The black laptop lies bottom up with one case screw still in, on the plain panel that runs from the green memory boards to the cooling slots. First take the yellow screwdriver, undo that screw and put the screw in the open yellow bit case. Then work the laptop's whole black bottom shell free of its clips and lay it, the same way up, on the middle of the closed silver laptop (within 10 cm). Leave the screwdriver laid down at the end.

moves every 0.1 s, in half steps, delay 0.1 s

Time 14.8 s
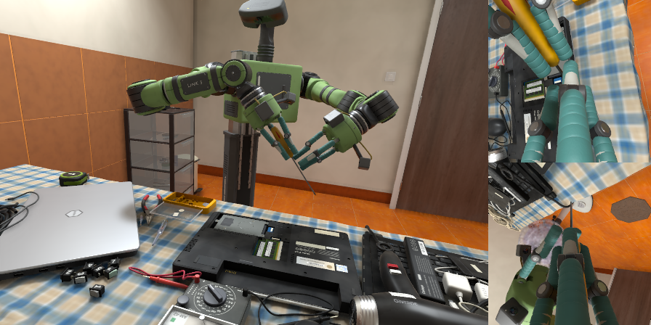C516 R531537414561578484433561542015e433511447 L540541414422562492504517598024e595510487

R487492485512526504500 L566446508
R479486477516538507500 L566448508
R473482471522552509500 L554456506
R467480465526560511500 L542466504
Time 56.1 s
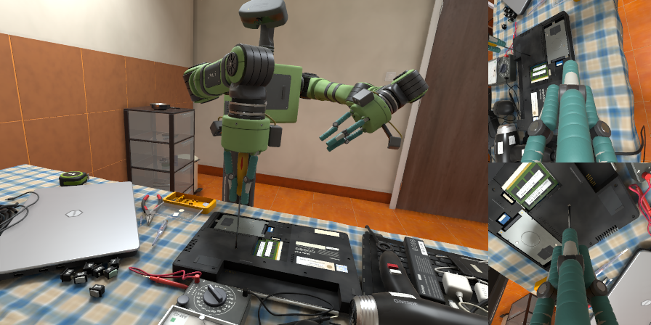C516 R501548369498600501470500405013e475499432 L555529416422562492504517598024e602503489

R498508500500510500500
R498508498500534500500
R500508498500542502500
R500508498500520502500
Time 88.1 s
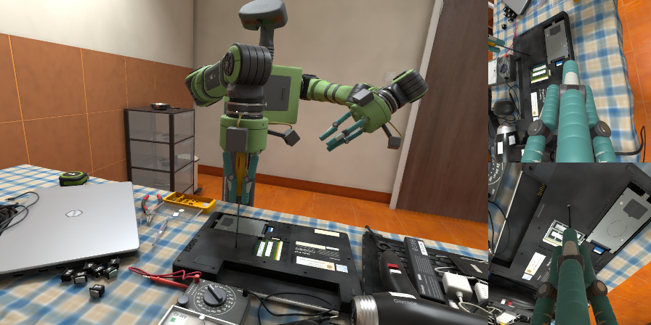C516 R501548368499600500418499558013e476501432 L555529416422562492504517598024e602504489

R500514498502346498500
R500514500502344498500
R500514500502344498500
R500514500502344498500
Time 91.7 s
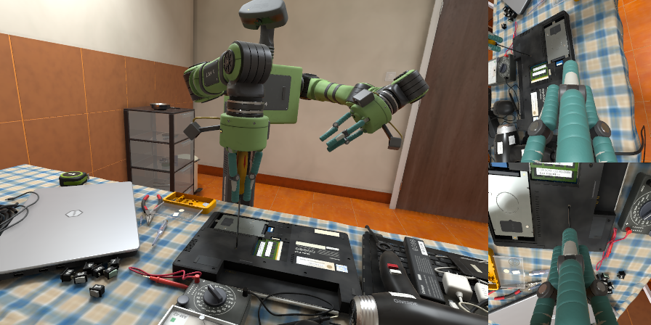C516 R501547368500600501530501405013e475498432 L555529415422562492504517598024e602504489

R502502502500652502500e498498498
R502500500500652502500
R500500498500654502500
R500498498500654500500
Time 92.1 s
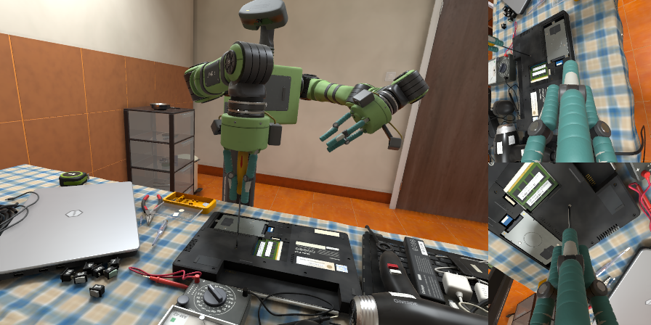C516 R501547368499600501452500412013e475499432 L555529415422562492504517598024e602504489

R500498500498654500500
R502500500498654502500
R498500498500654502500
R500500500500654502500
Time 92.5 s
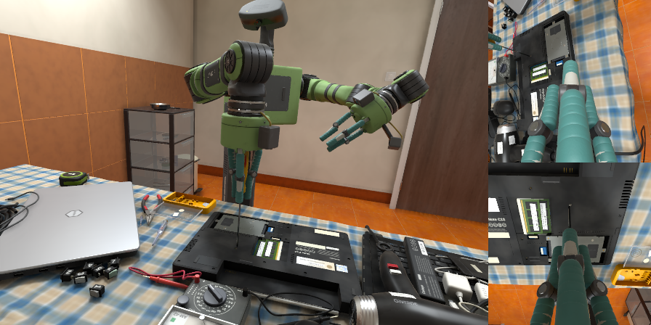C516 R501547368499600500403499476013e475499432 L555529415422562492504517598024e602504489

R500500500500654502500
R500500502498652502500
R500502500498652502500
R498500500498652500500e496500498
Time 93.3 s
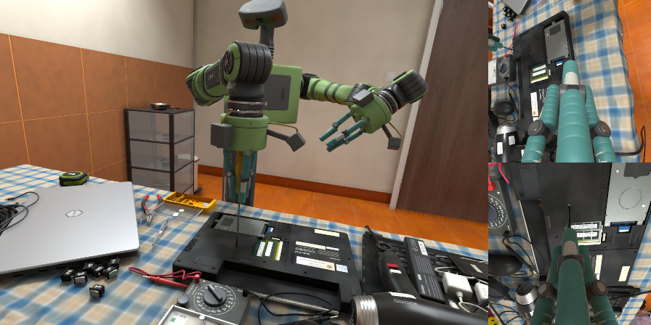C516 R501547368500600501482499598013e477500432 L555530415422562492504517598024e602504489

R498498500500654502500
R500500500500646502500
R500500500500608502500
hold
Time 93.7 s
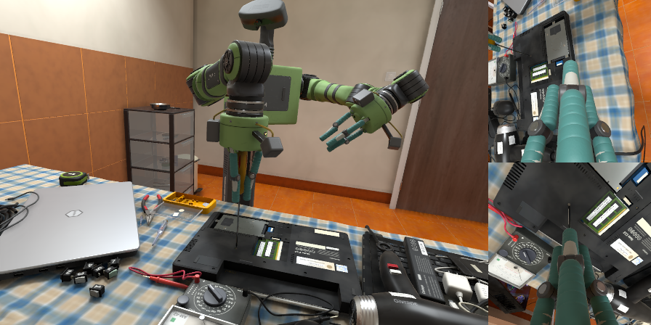C516 R501547368500600501558499581013e477500432 L555529415422562492504517598024e602504489

R498500500500526500500
hold
hold
hold
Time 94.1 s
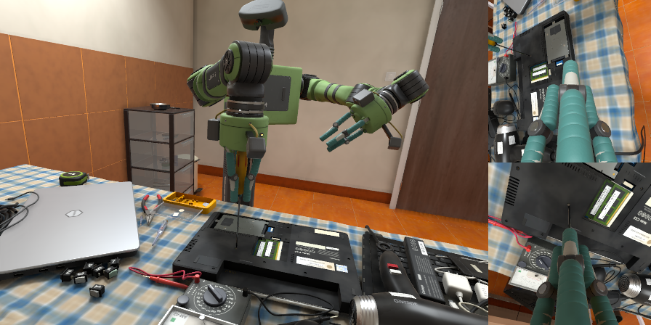C516 R501547368499600501572500569013e477500432 L555529415422562492504517598024e602504489

hold
R500502502
R500504502
R498512502
R498518502500494500500
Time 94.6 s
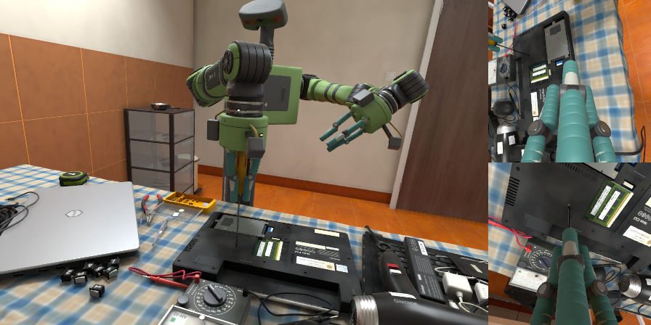C516 R501547368500600501572500569013e477501432 L555529415422562492504517598024e602504489

R498516500500456500500
R500514500500410500500
R500514500500372500500
R500514498502354500500
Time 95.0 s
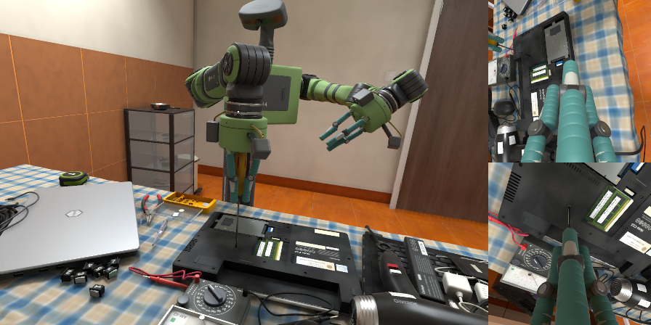C516 R501548368499600500560500580013e476502432 L555529416422562492504517598024e602504489

R498514498502348498500
R498514500502348498500
R500514500502346498500e492500500
R502514500502346500500e496496498
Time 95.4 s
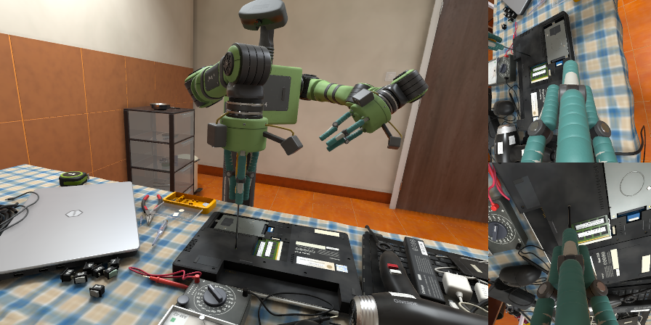C516 R501548368499600500487500599013e476502432 L555529416422562492504517598024e602504489

R502514500502346500500
R502514500502346500500
R500514498504346498500
R498514500504346498500
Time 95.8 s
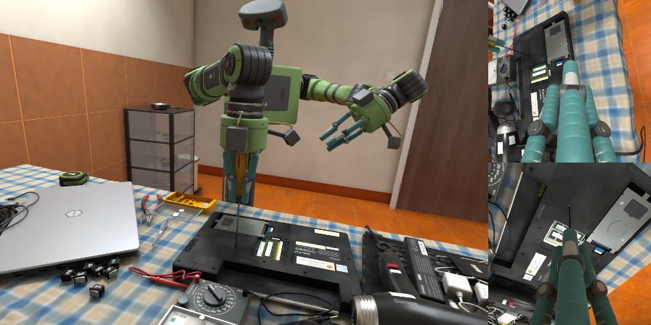C516 R501548368499600499419499559013e475501432 L555529416422562492504517598024e602504489

R498514500504346498500
R500514502502346500500
R500514502502346500500
R500514502502346500500
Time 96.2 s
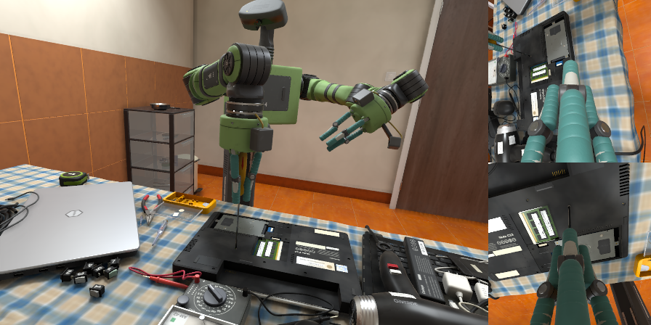C516 R501548368500600500402500481013e474500432 L555529416422562492504517598024e602504489

R500514500504346500500e498496502
R498514500504344500500e498496502
R498514500504344500500e500496500
R496514500504346498500e496500502
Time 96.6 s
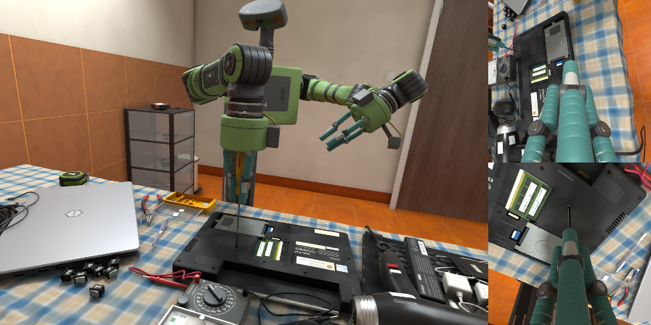C516 R501548369499600499446499416013e474500432 L555529416422562492504517598024e602504489

R496514500504346498500e498498502
R498514500504346500500
R498514500502346500500
R498514500502346500500
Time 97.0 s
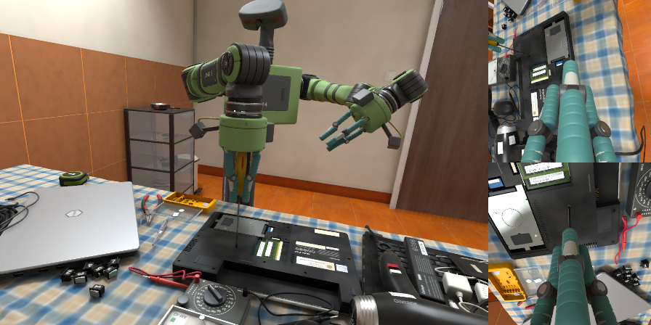C516 R501548369500600500525500403013e473499432 L555529416422562492504517598024e602504489

R498514500502346500500
R496514500502346500500
R498514498502346500500
R498514498502352500500
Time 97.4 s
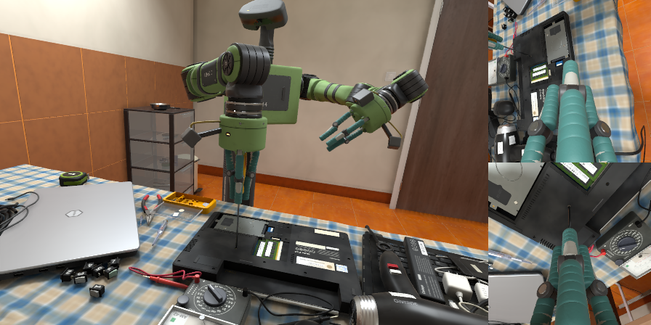C516 R501548369500600500587500451013e473499432 L555529416422562492504517598024e602504489

R498514498502390500500
hold
hold
hold
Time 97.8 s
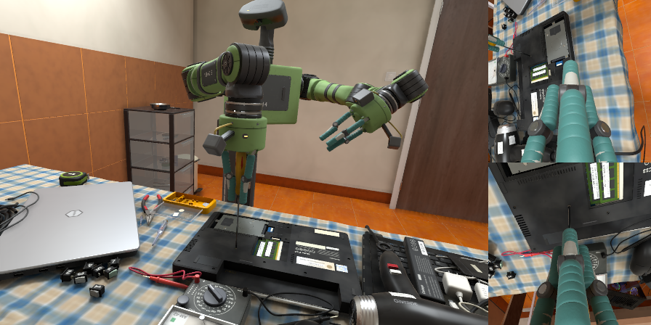C516 R501548369500600500599500514013e473499432 L555529416422562492504517598024e602504489

hold
R500514498502498502500
hold
hold
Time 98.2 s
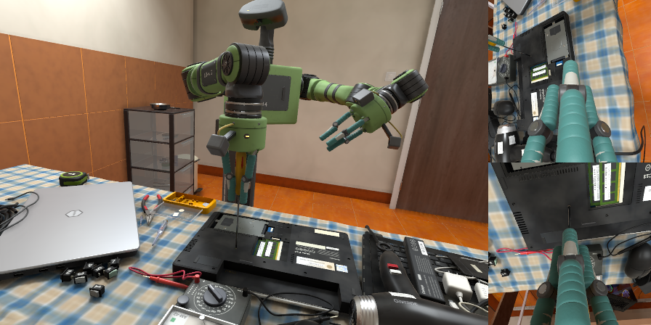C516 R501548369500600500598500517013e473499432 L555529416422562492504517598024e602504489

hold
hold
R500504498
R500496498502508500500
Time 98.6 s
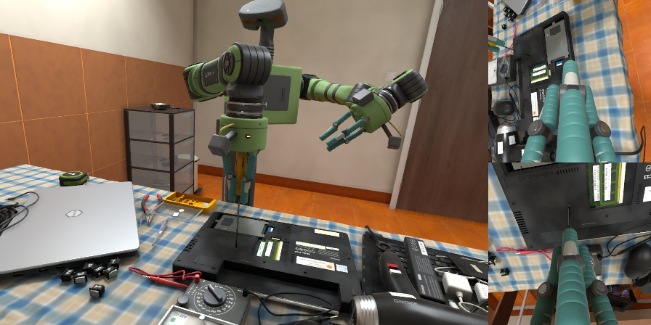C516 R501548369499600500598501518013e474498432 L555529416422562492504517598024e602504489

R500494498502546500500
R500494500500590500500
R500494502498626500500
R502496504498644502500e494500498
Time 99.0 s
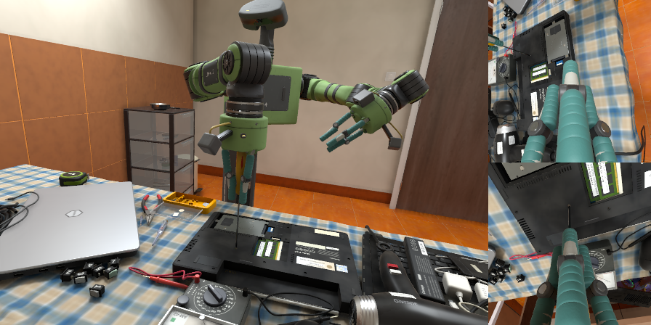C516 R501547368500600501600501492013e475498432 L555529415422562492504517598024e602504489

R500500500500650502500
R502500500500652502500
R500500500500652500500
R502500500500652502500
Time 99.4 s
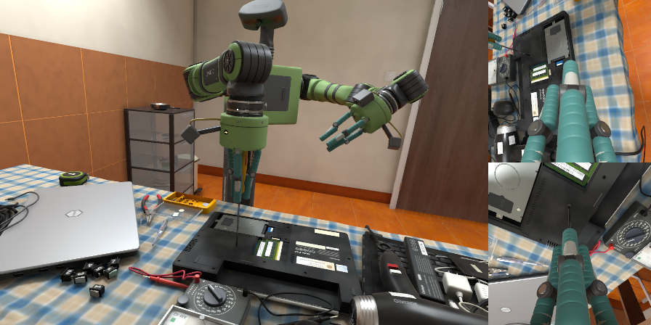C516 R501547368499600501564501424013e474498432 L555529415422562492504517598024e602504489

R498500500500652500500
R502500500500652502500e502496502
R502500500500652502500
R502500500500654502500
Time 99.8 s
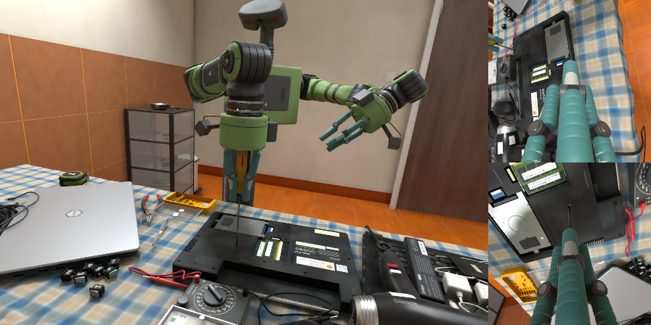C516 R501547369499600501489501401013e475499432 L555529415422562492504517598024e602504489

R500500498500654502500
R502500500498654502500
R502500500498652502500
R502500500498652502500
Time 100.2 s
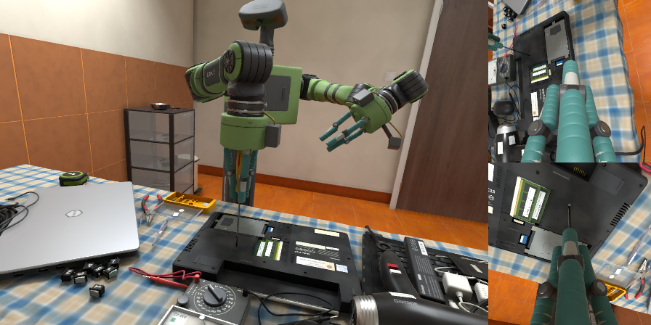C516 R501547368499600501420500440013e476498432 L555529415422562492504517598024e602504489

R498500498500652500500
R498500500500654500500
R500502498500654502500
R500500498500654502500
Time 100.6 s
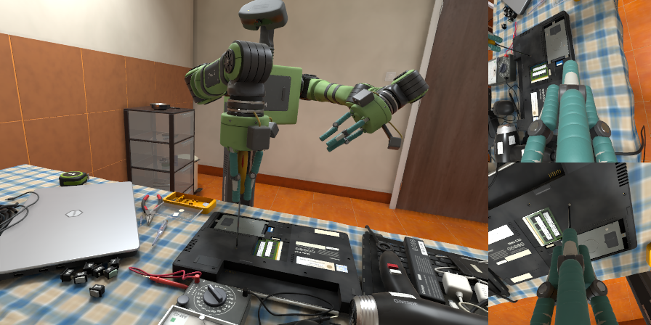C516 R501547368500600501401500517013e476499432 L555529415422562492504517598024e602504489

R500500498500652502500e502498502
R500500500498652502500
R498500500498652502500
R500500500498652502500
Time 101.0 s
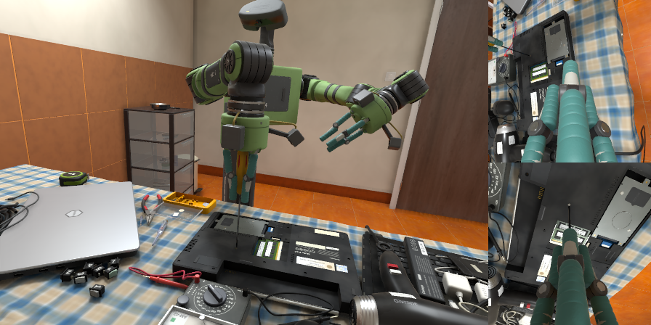C516 R501547368499600501445499583013e477500432 L555529415422562492504517598024e602504489

R496500500500654500500
R498500500500654500500
R498500500500654502500
R500500502500646502500
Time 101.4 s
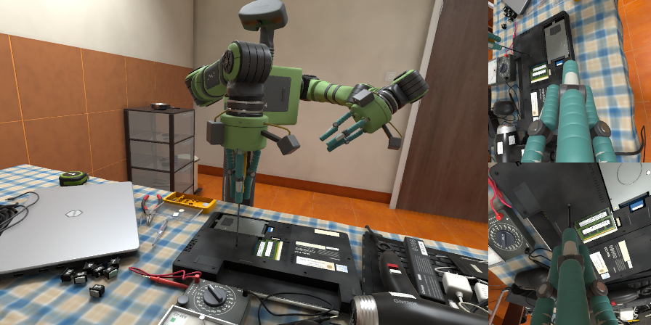C516 R501547368500600501523499597013e476501432 L555529415422562492504517598024e602504489

R500500502500606502500
R502500500500562502500
R498500500500526500500
hold
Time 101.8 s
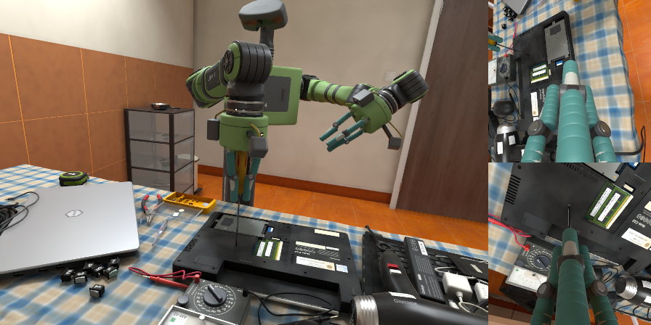C516 R501547368499600501571500571013e477501432 L555529415422562492504517598024e602504489

hold
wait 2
R502502500
R502504500
R500510500
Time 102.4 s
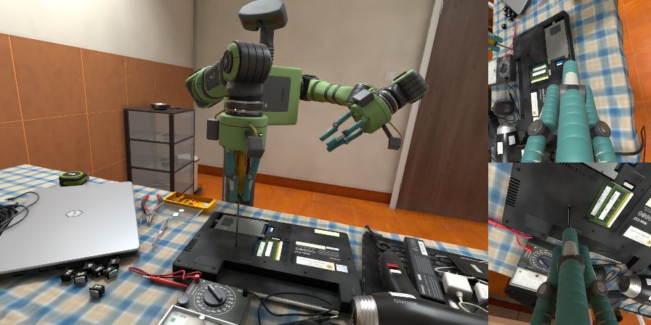C516 R501547368500600501572500569013e476501432 L555529415422562492504517598024e602504489

R498516500500492500500
R498516500500454500500e492502502
R498514500500410500500
R500514500500374500500
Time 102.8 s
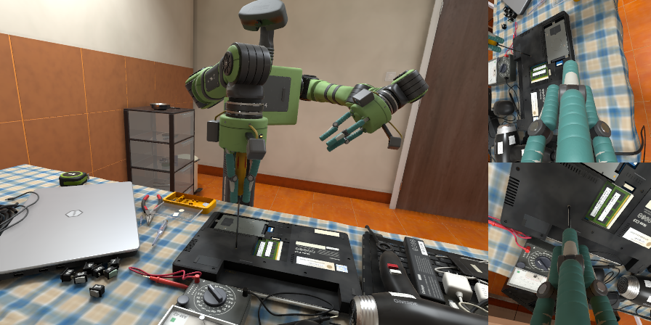C516 R501548368500600501569500572013e476502432 L555529416422562492504517598024e602504489

R500514498502356500500
R498514496502348498500
R498514498502346498500
R498514498502346498500
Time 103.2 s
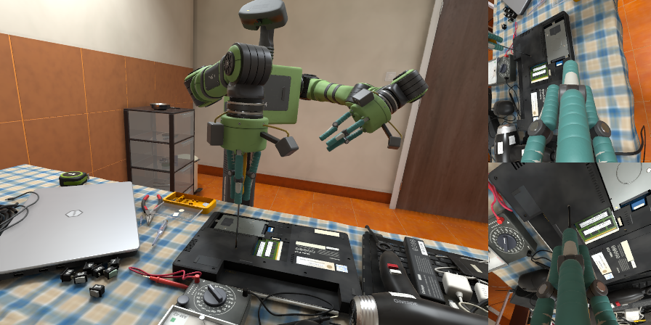C516 R501548368499600500507500600013e476501432 L555529416422562492504517598024e602504489

R500514498502346498500
R500514498502346498500
R500514498502346498500
R500514498502346498500e494498502
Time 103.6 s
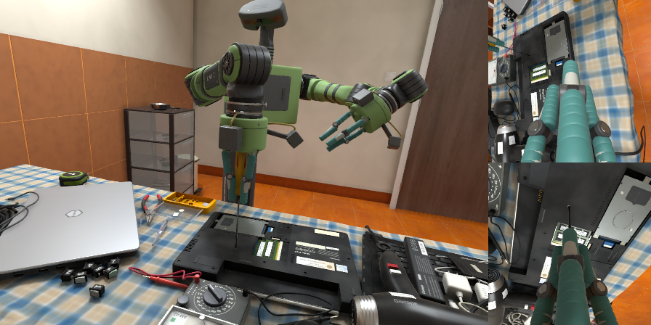C516 R501548368499600500432499573013e476501432 L555529416422562492504517598024e602504489

R500514498502346498500e494498502
R500514500502344498500e490496500
R500514500502344498500
R500514500502344498500
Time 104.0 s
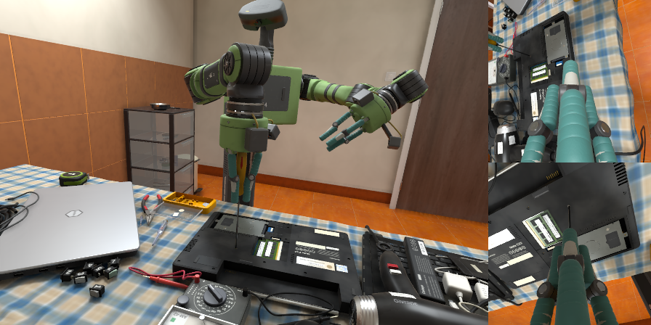C516 R501548368499600500400499501013e475500432 L555529416422562492504517598024e602504489

R500514500502346498500
R498514500502346498500
R500514502502346500500
R500514502502346500500
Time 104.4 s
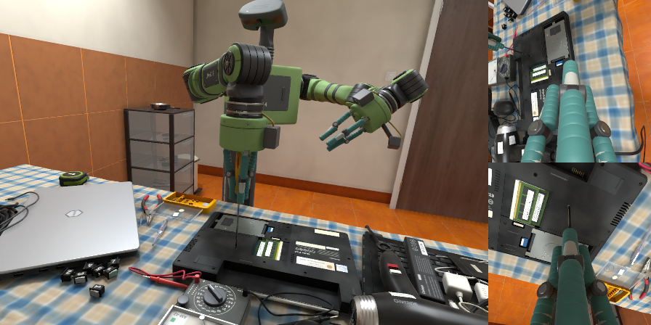C516 R501548368499600500431499428013e474499432 L555529416422562492504517598024e602504489

R500514502502346500500
R498514498504346498500
R498514500504344500500
R498514498504344500500
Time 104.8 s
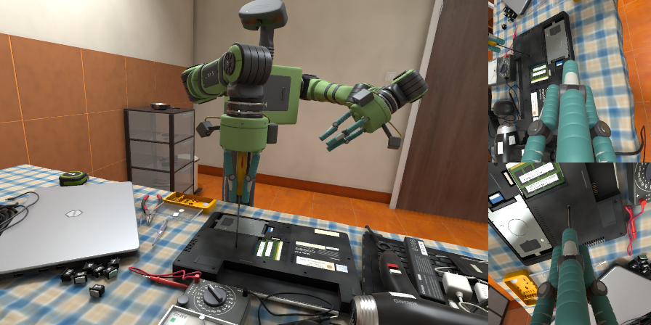C516 R501548369499600499505499400013e473500432 L555529416422562492504517598024e602504489

R498514500502344500500
R498514500502346500500e496496498
R498514500502346500500
R498514500502346500500
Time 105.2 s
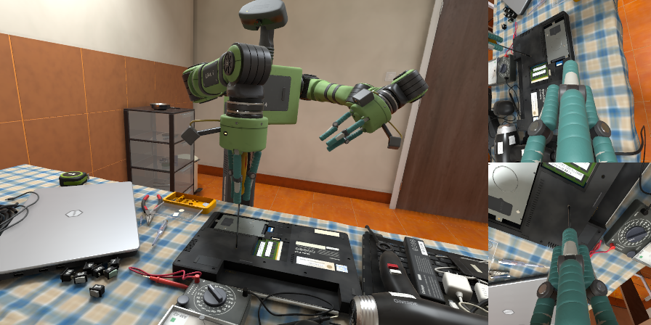C516 R501548369499600500577500436013e474499432 L555529416422562492504517598024e602504489

R498514496504352500500
R498514496504390500500
hold
hold
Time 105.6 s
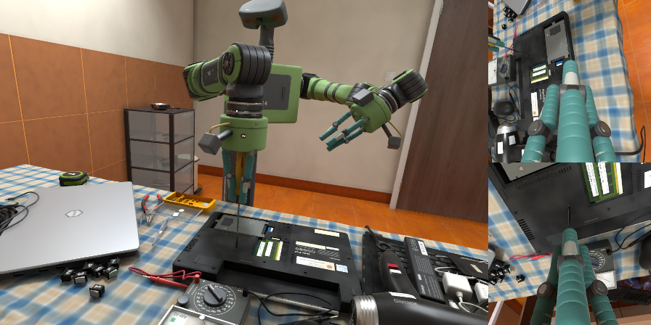C516 R501548368499600500599501513013e475498432 L555529416422562492504517598024e602503489

hold
hold
R496514500500498500500
hold
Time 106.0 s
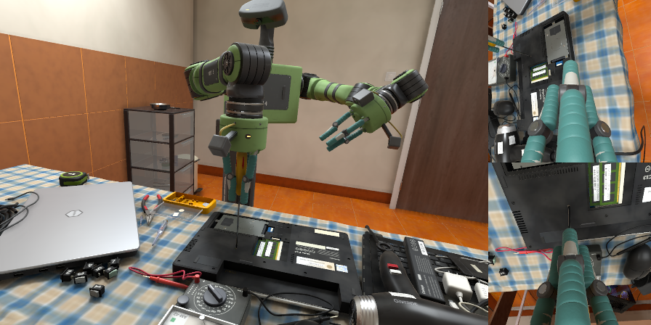C516 R501548368500600501598500519013e475498432 L555529416422562492504517598024e602503489

hold
hold
hold
R500504498
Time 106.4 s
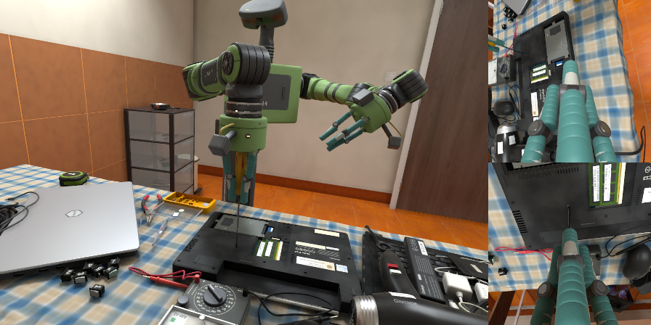C516 R501548368500600500598500520013e474498432 L555529416422562492504517598024e602503489

R502496498502508502500
R502494498502546502500
R502494500500590502500
R498494500500628500500
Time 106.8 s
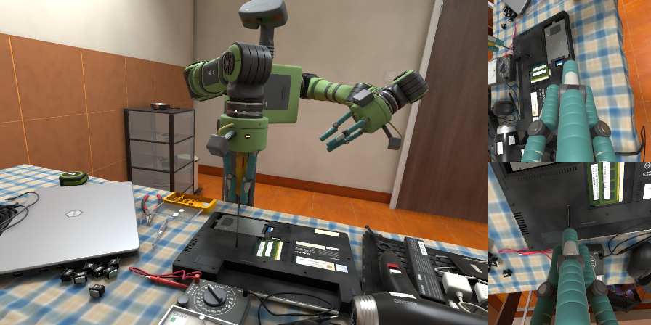C516 R501548368499600501600501510013e475498432 L555529415422562492504517598024e602503489

R500496500500644502500
R498500500500650500500
R502502500500652502500
R500502500500652502500
